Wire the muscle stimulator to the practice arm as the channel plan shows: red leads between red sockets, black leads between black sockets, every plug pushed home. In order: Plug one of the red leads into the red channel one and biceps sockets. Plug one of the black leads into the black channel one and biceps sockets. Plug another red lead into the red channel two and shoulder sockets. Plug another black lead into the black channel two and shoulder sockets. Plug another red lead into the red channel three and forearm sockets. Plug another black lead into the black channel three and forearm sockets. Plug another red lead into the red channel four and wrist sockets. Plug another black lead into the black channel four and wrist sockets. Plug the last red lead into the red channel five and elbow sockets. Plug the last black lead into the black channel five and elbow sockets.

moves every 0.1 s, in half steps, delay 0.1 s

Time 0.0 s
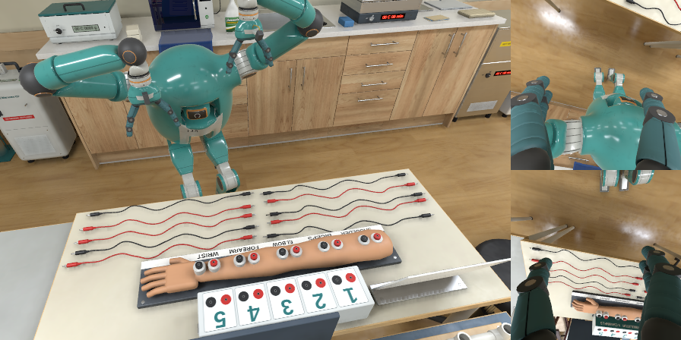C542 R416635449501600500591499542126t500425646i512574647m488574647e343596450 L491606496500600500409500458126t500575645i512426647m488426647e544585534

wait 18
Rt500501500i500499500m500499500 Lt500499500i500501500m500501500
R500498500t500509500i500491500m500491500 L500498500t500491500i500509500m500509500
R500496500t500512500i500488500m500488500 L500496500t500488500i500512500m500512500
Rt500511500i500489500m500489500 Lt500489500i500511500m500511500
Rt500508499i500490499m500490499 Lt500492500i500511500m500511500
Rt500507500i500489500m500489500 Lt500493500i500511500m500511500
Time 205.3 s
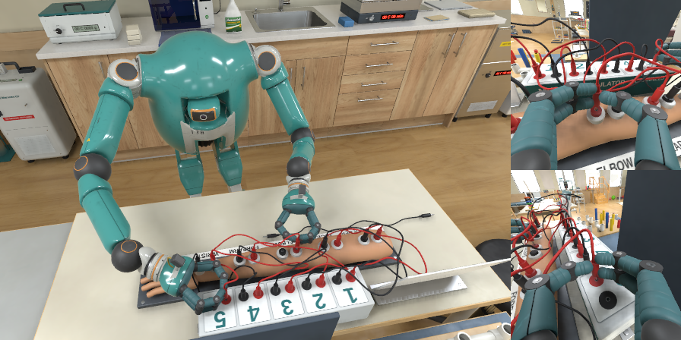C542 R480665327594523475474501404003t500487631i512507631m488510632e383641403 L523667362492522403400500508004t500513630i512493631m488490632e541678489

R500514500 L500514500
R500516500t500514491i500490493m500487492 L500514500
Rt500515489i500488492m500485491 Lt500485490i500511493m500513492
Rt500517488i500487491m500484490 Lt500484489i500513492m500515491
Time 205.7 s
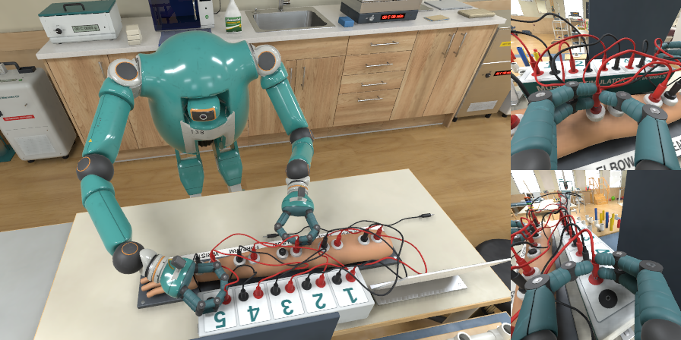C542 R480667327594522474474501404003t500487631i512507631m488510632e384642404 L523668362492521403400500508004t500513630i512493631m488490632e540679489

Lt500483488i500513491
hold
R500508500t500520485i500485489m500482488 L501508498t500481486i500515490m500517489
R500512500t500522483i500483488m500480487 L501512498t500479483i500517488m500519487
R500516500t500522482m500479486 L500516500t500478483i500518488m500520487
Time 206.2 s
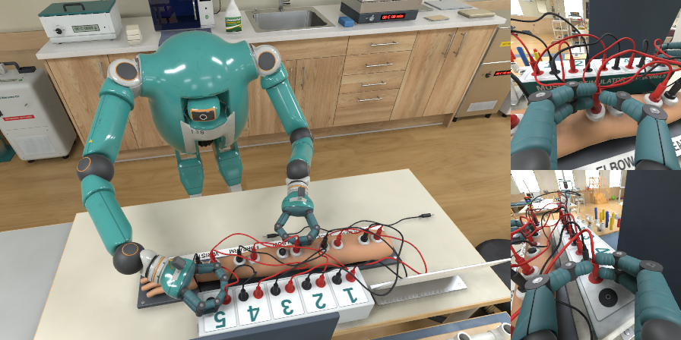C542 R480667327594522474474501404003t500488631i512507631m488510632e384643404 L523669362492521403400500508004t500513630i512493631m488490632e540679489

R500524500i500482487 L500522500
R500532500 L501530498
R500536500 L501532498
R497540501 L501534498
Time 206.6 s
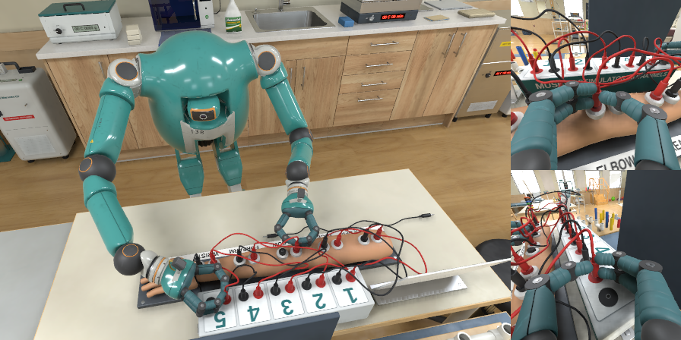C542 R480668327594522474474500404003t500488631i512506631m488510632e386643404 L523670362492520402400500508004t500513631i512493631m488490632e540679490

R500534500 L501536498
L501538498
hold
hold
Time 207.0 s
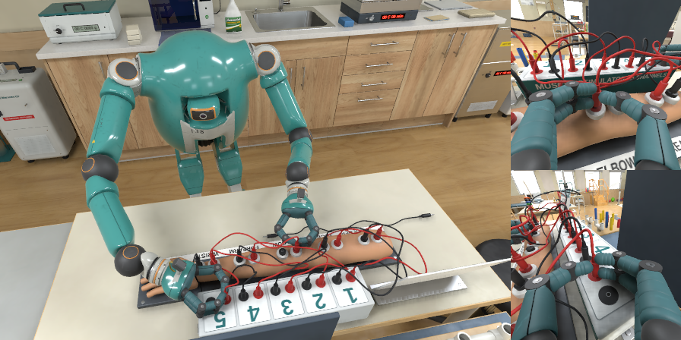C542 R480669327594521474473500404003t500488631i512506631m488510632e387644405 L523670362492519402400500508004t500512631i512493632m488490632e539679490

R500526500 L501534498
R500518500501498503500 L501528498506500501500
R500508500500500500500 L501518498504500500500
R500502500 L500508500503500499500
R500500500 L500502500500500500500
